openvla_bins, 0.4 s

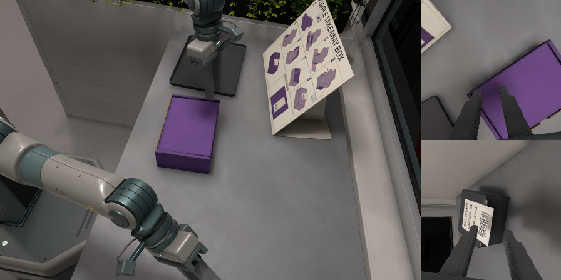R 19 307 608, 61 76 25, -56 19 81, 44. L 10 -138 868, 8 68 73, -54 64 -54, 30. Base. Camera 1565, 7 -61 -79

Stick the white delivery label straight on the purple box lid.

150 144 125 128 128 128 88 128 128 128 128 128 128 60 128 128 128
